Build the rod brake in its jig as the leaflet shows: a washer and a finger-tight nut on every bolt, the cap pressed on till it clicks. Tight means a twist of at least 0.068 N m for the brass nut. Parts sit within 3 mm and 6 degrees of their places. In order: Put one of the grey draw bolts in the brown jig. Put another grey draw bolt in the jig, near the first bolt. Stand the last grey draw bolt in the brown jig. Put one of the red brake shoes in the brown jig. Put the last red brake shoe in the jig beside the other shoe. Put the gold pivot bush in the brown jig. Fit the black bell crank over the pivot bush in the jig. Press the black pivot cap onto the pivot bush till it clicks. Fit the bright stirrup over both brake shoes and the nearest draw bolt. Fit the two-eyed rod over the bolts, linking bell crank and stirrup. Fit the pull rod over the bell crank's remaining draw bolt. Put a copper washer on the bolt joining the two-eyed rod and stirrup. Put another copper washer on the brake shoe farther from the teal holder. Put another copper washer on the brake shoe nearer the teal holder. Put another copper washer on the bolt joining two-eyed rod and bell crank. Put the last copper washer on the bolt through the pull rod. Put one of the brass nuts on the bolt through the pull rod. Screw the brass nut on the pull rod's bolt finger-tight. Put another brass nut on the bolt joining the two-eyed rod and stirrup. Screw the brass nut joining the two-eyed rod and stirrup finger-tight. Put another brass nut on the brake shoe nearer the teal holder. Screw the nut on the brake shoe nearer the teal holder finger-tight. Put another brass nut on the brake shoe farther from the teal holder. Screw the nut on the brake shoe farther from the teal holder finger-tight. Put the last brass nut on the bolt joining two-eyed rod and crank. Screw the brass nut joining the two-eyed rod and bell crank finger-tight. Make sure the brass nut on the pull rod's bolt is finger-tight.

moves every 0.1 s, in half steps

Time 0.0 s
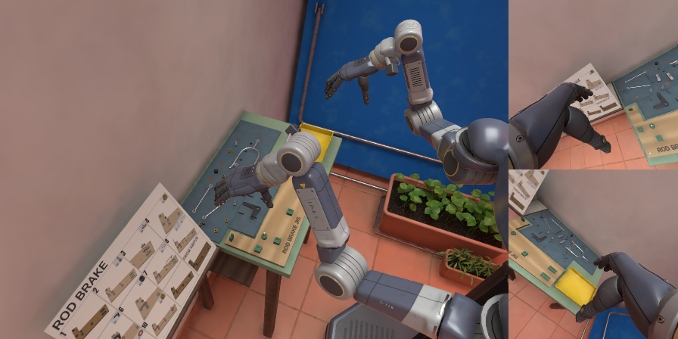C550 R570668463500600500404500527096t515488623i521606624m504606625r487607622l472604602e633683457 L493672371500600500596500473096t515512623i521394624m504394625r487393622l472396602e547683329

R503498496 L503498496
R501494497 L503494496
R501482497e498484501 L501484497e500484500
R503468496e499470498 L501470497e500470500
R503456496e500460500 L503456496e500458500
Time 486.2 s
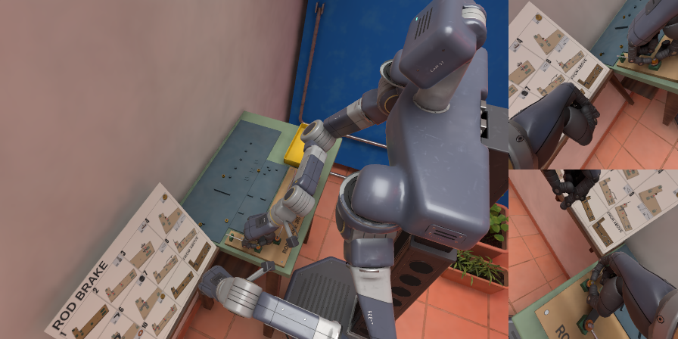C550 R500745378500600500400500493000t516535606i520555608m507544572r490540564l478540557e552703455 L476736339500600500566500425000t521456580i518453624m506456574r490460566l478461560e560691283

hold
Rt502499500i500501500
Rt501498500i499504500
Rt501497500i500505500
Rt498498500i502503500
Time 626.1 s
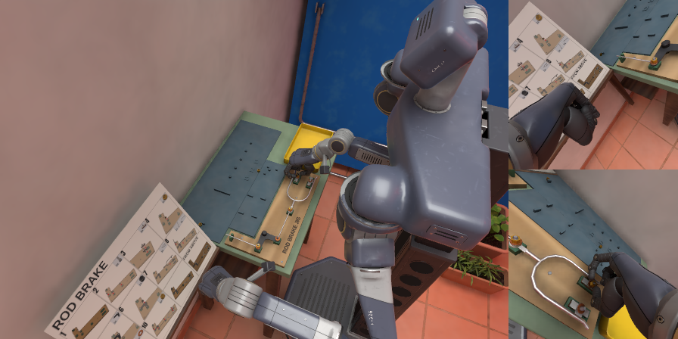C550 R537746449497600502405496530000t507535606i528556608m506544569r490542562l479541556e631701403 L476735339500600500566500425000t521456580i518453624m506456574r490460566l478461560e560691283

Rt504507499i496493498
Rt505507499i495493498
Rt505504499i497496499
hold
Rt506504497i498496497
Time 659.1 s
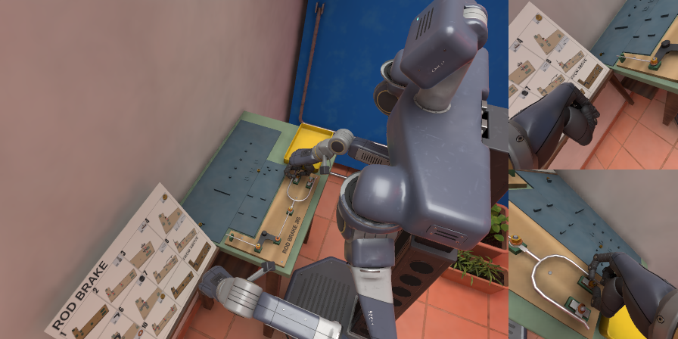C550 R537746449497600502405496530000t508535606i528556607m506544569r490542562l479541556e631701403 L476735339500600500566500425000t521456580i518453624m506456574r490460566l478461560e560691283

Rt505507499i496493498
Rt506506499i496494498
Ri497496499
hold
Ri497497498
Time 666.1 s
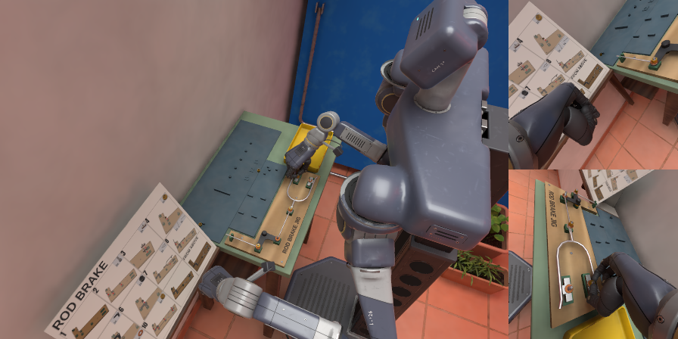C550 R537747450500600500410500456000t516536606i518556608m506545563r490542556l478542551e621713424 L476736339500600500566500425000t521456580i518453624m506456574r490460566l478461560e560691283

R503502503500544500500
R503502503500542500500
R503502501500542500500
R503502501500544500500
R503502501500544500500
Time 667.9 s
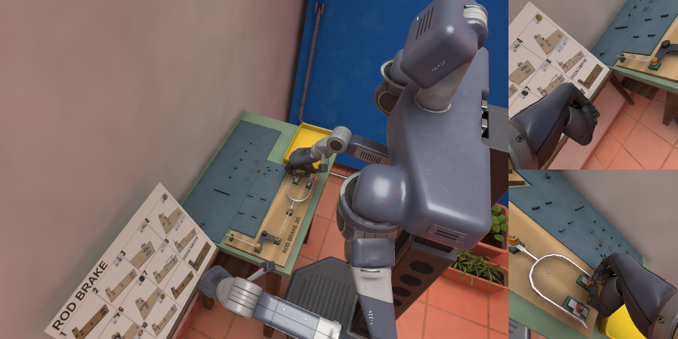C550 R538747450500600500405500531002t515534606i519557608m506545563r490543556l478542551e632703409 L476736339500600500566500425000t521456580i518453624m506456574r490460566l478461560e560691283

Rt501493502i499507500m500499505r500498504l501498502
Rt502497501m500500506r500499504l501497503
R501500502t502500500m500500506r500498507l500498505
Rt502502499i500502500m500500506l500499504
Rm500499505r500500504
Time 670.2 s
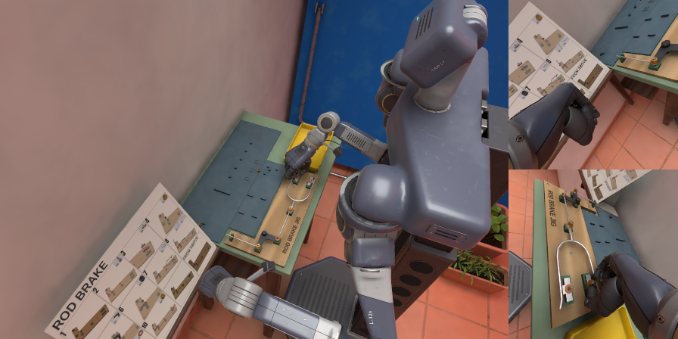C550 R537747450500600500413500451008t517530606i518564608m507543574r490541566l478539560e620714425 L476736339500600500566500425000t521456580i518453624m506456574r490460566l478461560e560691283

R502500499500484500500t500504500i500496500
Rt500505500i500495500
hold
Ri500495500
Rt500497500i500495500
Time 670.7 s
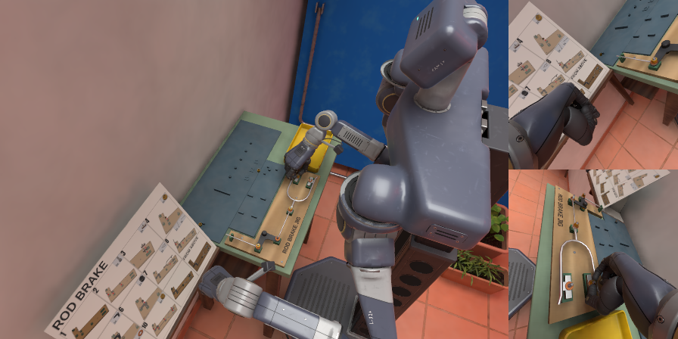C550 R537747449500600500417500444001t517534607i518558608m507543574r490541566l478539560e618715426 L476735339500600500566500425000t521456580i518453624m506456574r490460566l478461560e560691283

Ri500495500
Rt500500499i500498499m500500499r500500499
R503500503t501504498i501497497m500500497r500500497l501501498
Rl501500497
Rt501504499i501496498m500500497r500500497
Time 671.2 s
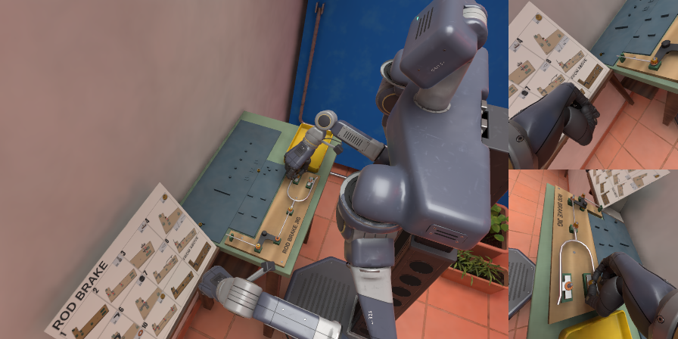C550 R537747449500600500417500445000t518534605i519556607m507543572r490541564l479539558e618715426 L476736339500600500566500425000t521456580i518453624m506456574r490460566l478461560e560691283

Rm500500497r500500497l501500497
Rt500503499m500500497
Rt500504499i501495498m500500497r500500497l501501498
Rm500500497r500500497l500500498
Rm500500497l500500498
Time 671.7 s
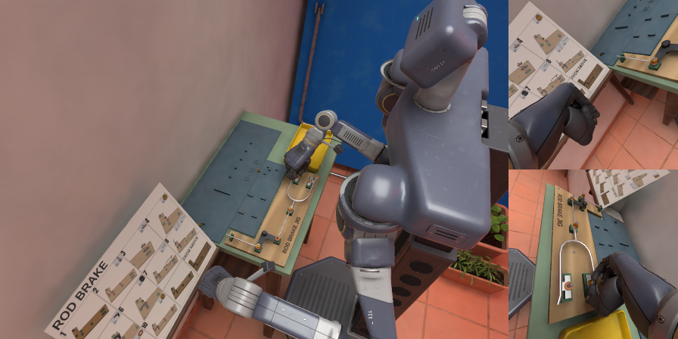C550 R537747449500600500417500445000t518535606i519556608m507543568r490541560l479540554e618715426 L476736339500600500566500425000t521456580i518453624m506456574r490460566l478461560e560691283

R503500501498502501500t500505498i500493497m500500497r500501497l500500498
R503500501500516500500t500508496i501491495m500501498r500501499l500501499
R503500501500532500500t501509496i502490495m500501500
R503500503500538500500t501510495i502490494
R503500503500538500500i502489494
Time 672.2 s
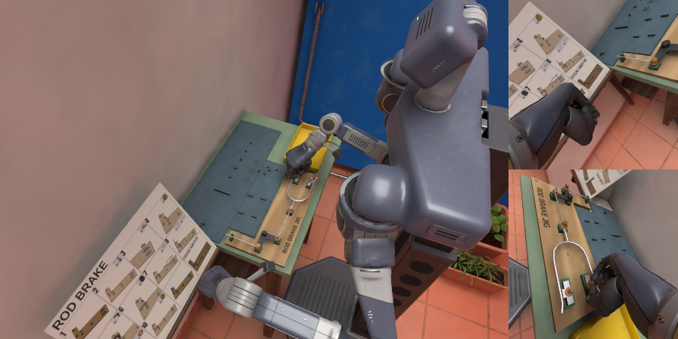C550 R537747450500600500408500462000t517535606i520556608m507544565r490541558l479540553e623712423 L476736339500600500566500425000t521456580i518453624m506456574r490460566l478461560e560691283

R504502500500540500500t502511494i501489493
R505502502500540500500
R504502500500540500500t503512494i502487492r500501500
R504502500500540500500e520482470
R504502500500538500500t504514493i501486491m500500499r500501499l500501500
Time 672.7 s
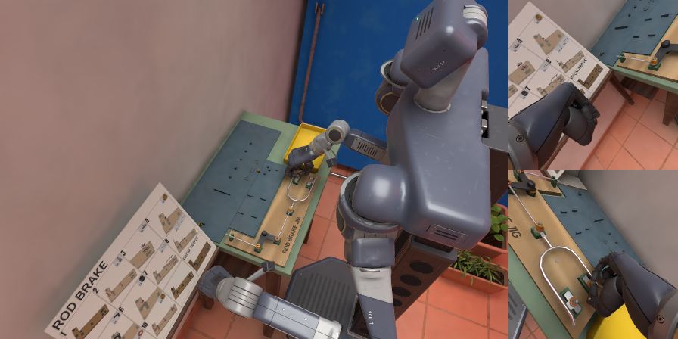C550 R537747450500600500400500499000t515535606i520556608m507544566r490542558l479540553e630707417 L476736339500600500566500425000t521456580i518453624m506456574r490460566l478461560e560691283

R504502500500538500500
R504502500500540500500t505515492i502485490l500501499
R504502498500538500500
R501502497500522500500t505516491i503485490m500501499r500500499
R501502497
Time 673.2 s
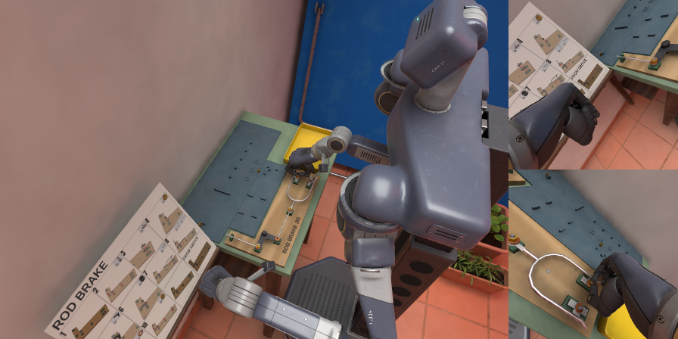C550 R538747450500600500405500531000t515535606i519555608m507545564r490542557l478542552e632704410 L477735339500600500566500425000t521456580i518453624m506456574r490460566l478461560e560691283

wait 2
Rt503509496i502492496
Rt499500500i500499500
Rt500498500i500501500
Rt500497500i499503500
Rt501495501i499504499
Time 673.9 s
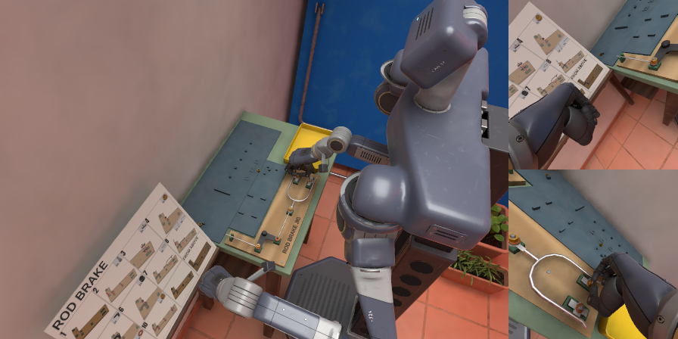C550 R538747450500600500405500531002t515534606i519556608m507545564r490542557l478542552e632704410 L476736339500600500566500425000t521456580i518453624m506456574r490460566l478461560e560691283

R502500499500500500500t501494502i499508500m500499503r500499502l500499501
Rt501496500i498508500m500499505r500499504l501498503
Rt502500499i499505500m500500506l501498504
Rm500500506r500497504l501499505
Rm500499505r500498504
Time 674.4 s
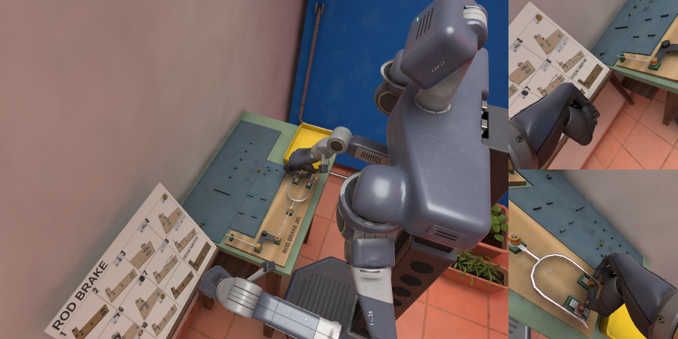C550 R538747450500600500405500531010t516529606i517565608m507544569r490541561l479539555e632703410 L476735339500600500566500425000t521456580i518453624m506456574r490460566l478461560e560691283

Ri500499500l500500504
Rm499500502l500500502
Rr500500502
Rr500501501
Rm500500501r500501501
R501494502r500501501
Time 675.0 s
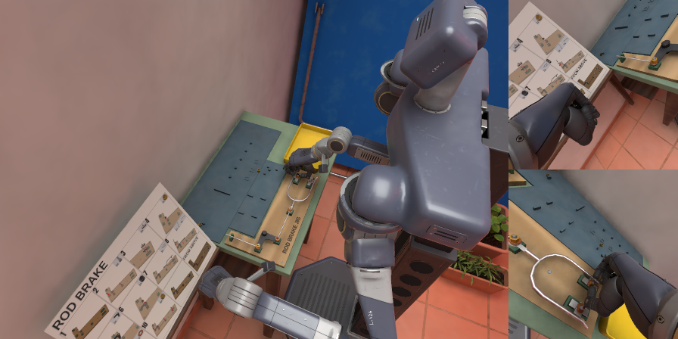C550 R538747450500600500405500531009t517530606i518564608m506544574r490540565l479539559e632703410 L476735339500600500566500425000t521456580i518453624m506456574r490460566l478461560e560691283

R503484501
R503476501
R503472501
R501476502
hold
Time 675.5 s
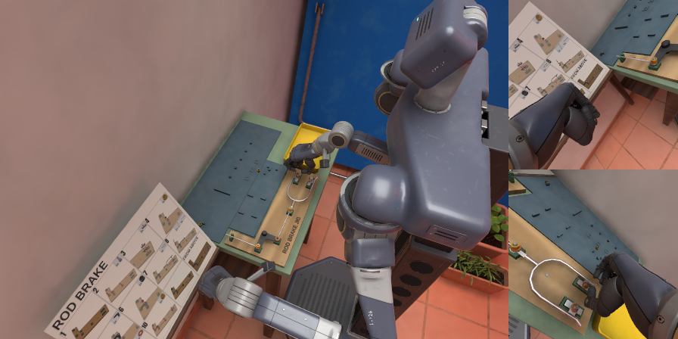C550 R538741450500600500405500531008t517530606i518564608m506543574r490540566l479539559e632704410 L476735339500600500566500425000t521456580i518453624m506456574r490460566l478461560e560691283

hold
hold
R488500503500512500500t500499501i500501500
R473500507500528500500
R454500515500546500500t500499500
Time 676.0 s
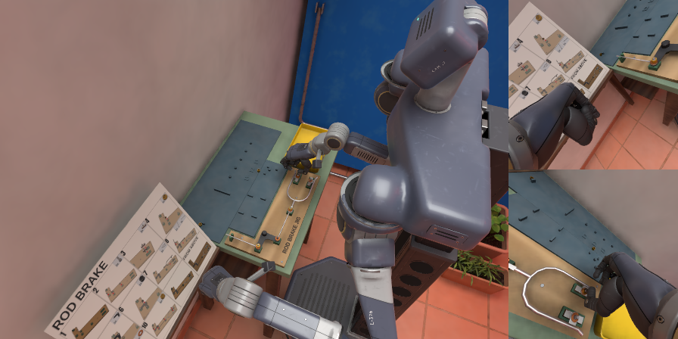C550 R535741451500600500409500540009t517530607i518565608m506544574r490540566l479539559e628706411 L477735339500600500566500425000t521456580i518453624m506456574r490460566l478461560e560691283

R437500520500562500500
R429498522501568502500
R428498524501570502500
R436498523501564502500
R446500521503556501500
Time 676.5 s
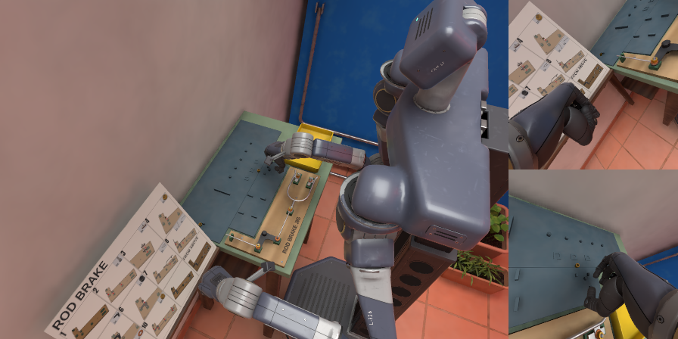C550 R515741457499600501452498588010t517529606i518565608m506544574r490540566l479539559e604719433 L476736339500600500566500425000t521456580i518453624m506456574r490460566l478461560e560691283

R452502520502552499500
R451502519500550500500e390482593
R452504514501544502500
R466512506501526502500
R483516505498510501500
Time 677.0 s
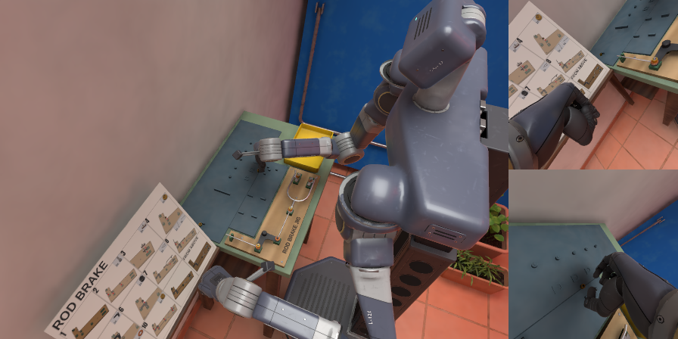C550 R503743460500600503487497599010t517529606i518565608m506544574r490540566l479539559e579715455 L476736339500600500566500425000t521456580i518453624m506456574r490460566l478461560e560691283

R495510504498502501500
hold
R501500502
hold
hold
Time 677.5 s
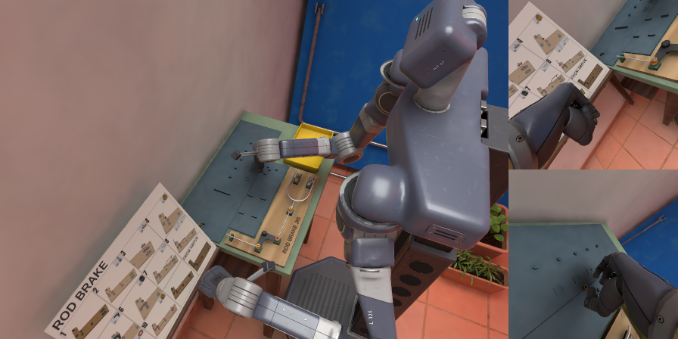C550 R502744461500600503487497599010t517529606i518565608m506544574r490540566l479539559e578715455 L476736339500600500566500425000t521456580i518453624m506456574r490460566l478461560e560691283

hold
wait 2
R504514500500502500500
R506528498500504500500
R506534498
R506534499501502502500
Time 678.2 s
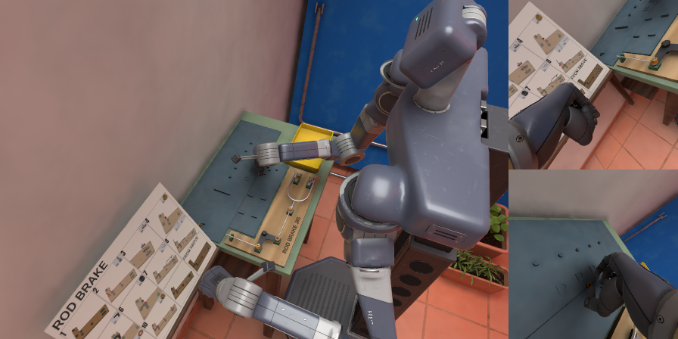C550 R503749460500600503489497599010t517529606i518565608m506544574r490540566l479539559e579716454 L476736339500600500566500425000t521456580i518453624m506456574r490460566l478461560e560691283

R504528500
R503518501
hold
hold
Rt500504500i500496500
Ri500495500
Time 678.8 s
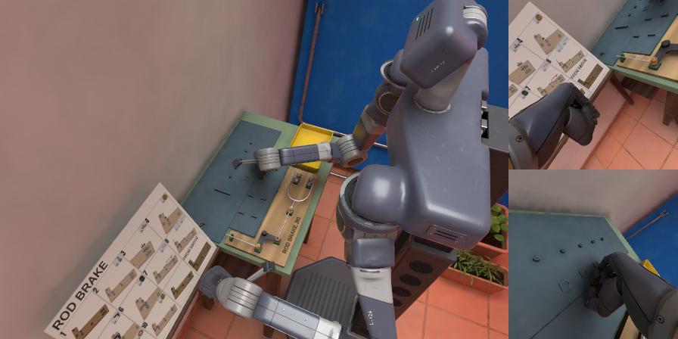C550 R503753460499600503489497599009t517530606i518565607m506544574r490540566l479539559e581716453 L476736339500600500566500425000t521456580i518453624m506456574r490460566l478461560e560691283

hold
Rt501502501i501496501
Ri500496501
Rt500502501i500496501
Rt500503500i500495500
